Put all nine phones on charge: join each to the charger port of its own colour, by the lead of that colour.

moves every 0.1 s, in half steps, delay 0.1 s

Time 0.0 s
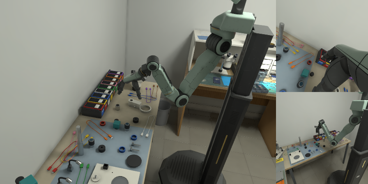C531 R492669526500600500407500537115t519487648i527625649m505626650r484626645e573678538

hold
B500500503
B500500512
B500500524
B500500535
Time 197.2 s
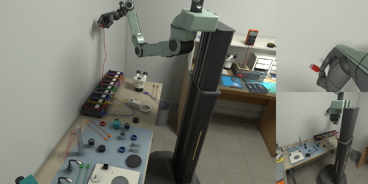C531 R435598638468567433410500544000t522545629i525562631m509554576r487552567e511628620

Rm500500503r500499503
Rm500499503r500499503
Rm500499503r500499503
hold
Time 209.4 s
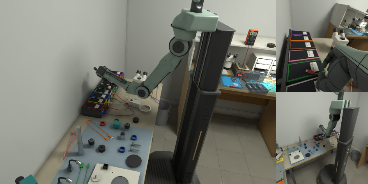C531 R447717631479594526576499565006t522538629i524574631m508552589r487549579e517678559

hold
R495508505500494502500
R490516508500490502500
R490522510500488500500
R488526509500488500500
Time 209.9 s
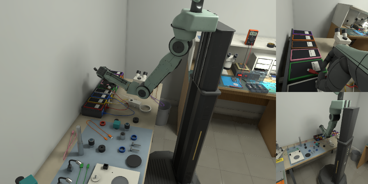C531 R446719632477594525573500569006t522538629i524574631m508552589r487549579e517679559

R492526506500492502500
R498522502
R498516498
R495510495
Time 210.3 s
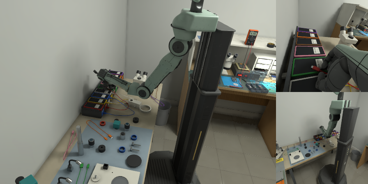C531 R444725633475594523569500572006t522538629i524574631m508552589r487549579e518679559

hold
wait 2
Rt500502500i500497500
Rt500503500i501495500
Rt500503500
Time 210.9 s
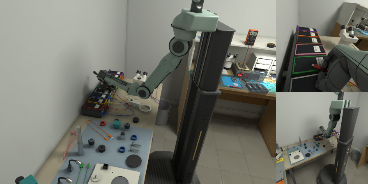C531 R444725632475594523569501572003t522540628i524573631m508552589r487549579e518679559

Rt500503500i501495500
Rt500503500i500495500
Ri500495500
Rt500503500i501495500
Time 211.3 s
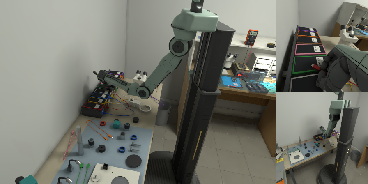C531 R444725632475594523569501572000t523544628i525567631m508552589r487549579e518679559

Rt500503500
Rt500504501i500498500
Rt500500499i500499499
Rt500502499i500496498m500500498r500500498
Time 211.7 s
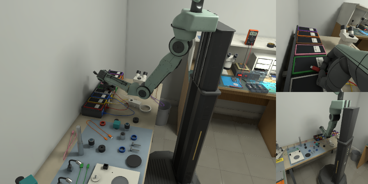C531 R444725632475594524569501572000t523546629i525564631m508552589r487549579e518679559

Rt500502498i501495497m500500496r500500496
Rt500504498
Rm500500496r500500496
R500500500t500502499i500497498m500500496r500500497
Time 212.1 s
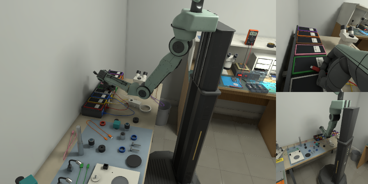C531 R444725632475594523569501572000t522545628i525563631m508553585r487549576e518679559

Rm500500496r500500497
Rm500500497r500501498
hold
hold
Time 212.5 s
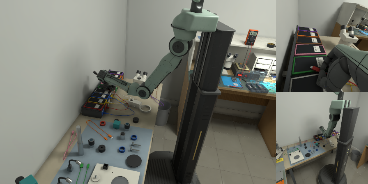C531 R444725632475594523569501572000t522545628i525563631m508553581r487549572e518679559

R497486497
R496474489
R501478469500494498500
R510490447500488498500
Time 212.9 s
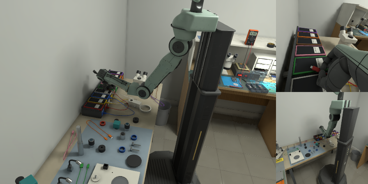C531 R443723631475594523569501572000t522545628i525563631m508553580r487550572e518679559

R515496434500486498500
R516498430498484498500
R516502428498484498500t501503499r500501499
R514502429498484498500t501504498i501496498m500501498r500501498
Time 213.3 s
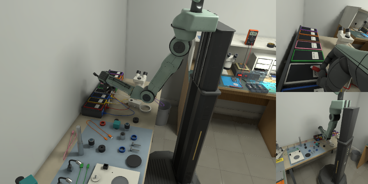C531 R446721616474594520560499580000t522545628i525563631m508553580r487550572e528685550

R514502429498484498500i501495498m500501497r500501497
R516502428498484498500t500505498
R516502428498484498500t500506498i501494497m500500498r500501498
R516502428498484498500m500500498
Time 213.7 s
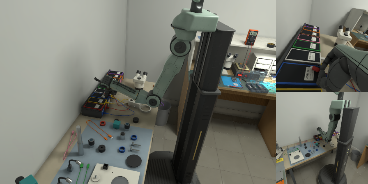C531 R450722599473595517550499587000t522545629i525563631m508554578r487551569e537688544

R516502428498484498500t501507497
R514502429497484497500
R514502429497484497500
R516502428498484500500
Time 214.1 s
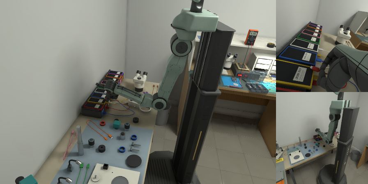C531 R453722583473596512539499592000t522545629i525563631m508554576r487552568e545689540

R514500427498484500500
R514502431498484498500
R508512448498488498500
R499524467498492500500
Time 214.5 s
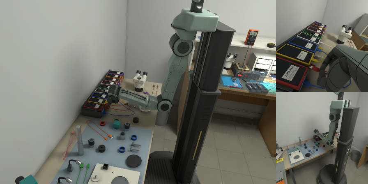C531 R457722567473596509527498596000t522545629i525563631m508554576r487552568e551690539

R495528485t501505497i501495497r500500499
R495526497t501503498i501496498
R496514501498500500500t500503498i500497498m500500502r500499501
Rm500500503r500499503
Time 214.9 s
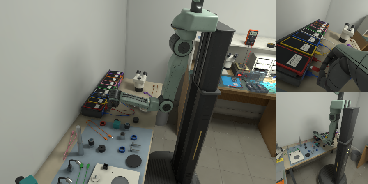C531 R456727564473596508525499597000t522545629i525563631m508554576r487552567e551690539

Rm500499503
R500500500m500499503r500499502
hold
Rt501504498i501496498r500500501
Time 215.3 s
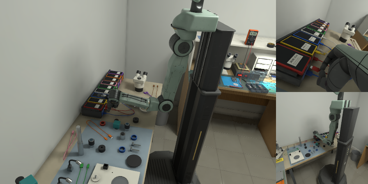C531 R456728564473596507525500597000t522545629i525563631m508552580r487550570e551690539

R493498503498498498500t501505498i501495497m500501499r500501499
R487498503499498496500m500501497r500501498
R487498503
R489498504500500498500m500501497r500501498
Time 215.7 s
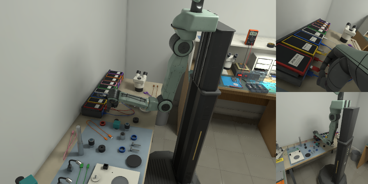C531 R454728565475597507524500597000t522545629i525563631m508553578r487551569e549690538

R489500502
R487500501
R485498503t501506497i501494496
R483496502t501507497i501493496
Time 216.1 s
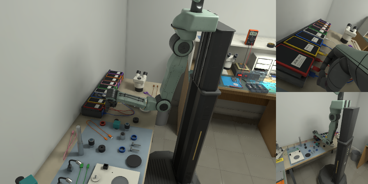C531 R452728565476597507524499597000t522545629i525563631m508554576r487552568e547690538

R484498500t502508496i502492495
Rt502509495i502491494
Rt501510495i502489494
Rt501511494i502488493
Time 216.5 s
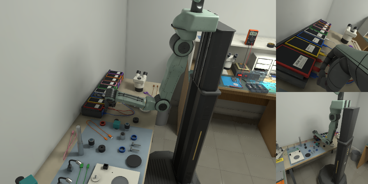C531 R451728566476597507524499597000t522545629i525563631m508554576r487552568e545689538

Ri503489493
R494500501t501507496i501494495m500499503r500499502
R498500500t501499498i500504498m500497505r500499506
Rt501494500i499510499m500499510r500496509
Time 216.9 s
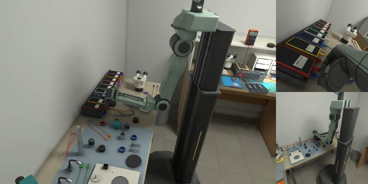C531 R451728565476597507524499597000t522546629i525563631m508553578r487551569e546689538

R500500500t501492500i499511500m500500506r500497508
Rt500493501i499510501m500500504r500499506
R502498498t500495501i499503501m500500503
R504486499t500499501m500500505
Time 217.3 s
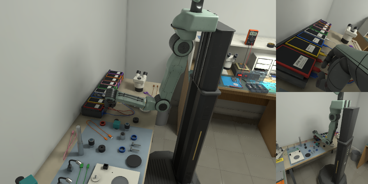C531 R451728565475597507524499597006t522538628i524575630m508552585r487548579e546690538

R509472498500498500500t500501500i500498500
R521462490500494500500
R525464481500486500500t500501500
R498480465500466498500
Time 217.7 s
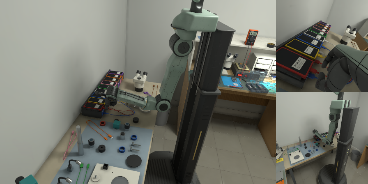C531 R454721564475597506521499598005t522539628i524574631m508552590r487549580e549690538

R466502449503446497500
R449512443503436497500
R447514443500434498500
R448512441500434498500
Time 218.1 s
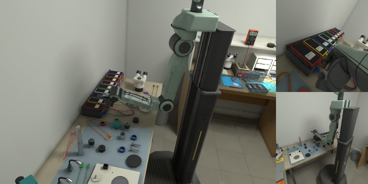C531 R447721552477597498480498598005t522539629i524574631m508552590r487549580e552690538

R448510441500434498500
R447510443500432500500
R445512442500432500500
R445512442500434498500
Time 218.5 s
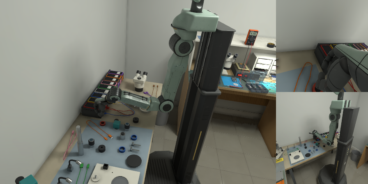C531 R436724539483598488434498575005t522539629i524574631m508552590r487549580e550690538

R446512440500434498500
R446512440500434500500
R444512440500434500500
R442514440500436498500
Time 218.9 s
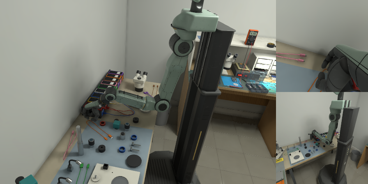C531 R424727526493598484406499534005t522539629i524574631m508552590r487549580e540689538

R442520438500440498500
R444528438498456500500
R451534444498474500500
R464532459498488500500
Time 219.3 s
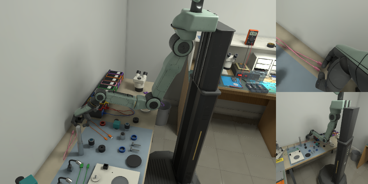C531 R412732512501599483400501496005t522539629i524574631m508552590r487549580e525684536

R477524474
R491512488500500502500
R497502497
hold
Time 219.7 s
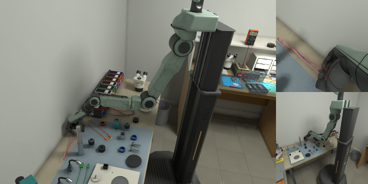C531 R408736507502599483400501492005t522539629i524574631m508552590r487549580e522683535

hold
R497514503498502502500
R497528505498504502500
R497532503
